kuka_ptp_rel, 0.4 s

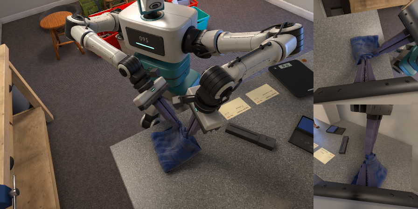R joints 114 -9 -102 82 -64 33 1, 383 305 121, 6 71 -70, 100 -8 -1, 3. L joints -17 115 28 99 128 -90 -14, 393 371 141, 0 -24 -97, -57 -80 20, 4. Torso joints 357. Camera 743 556 741, -48 -44 -75, -57 81 -11

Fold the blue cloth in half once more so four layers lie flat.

R: PTP_REL {A1 -0.07, A2 -1.03, A3 0.10, A4 -1.03, A5 0.04, A6 0.15, A7 0.09}
R: GRIP(0.1)
L: PTP_REL {A1 0.12, A2 -0.38, A3 -0.23, A4 -0.62, A5 -0.31, A6 -0.44, A7 -0.70}
